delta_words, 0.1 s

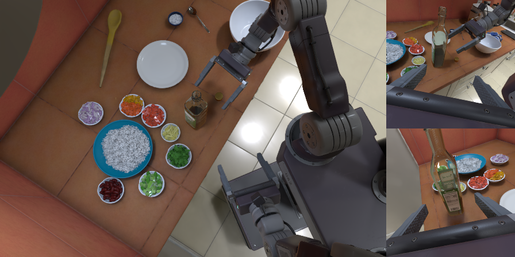R 63 1002 362, -57 54 -62, -74 0 68, 110. L 140 921 117, -25 54 80, 96 1 29, 110. Camera 1144, 0 97 24, 100 0 0

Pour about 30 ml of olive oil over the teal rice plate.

R left 18 down 16 near 20 tipnear 1 L right 0 open 1
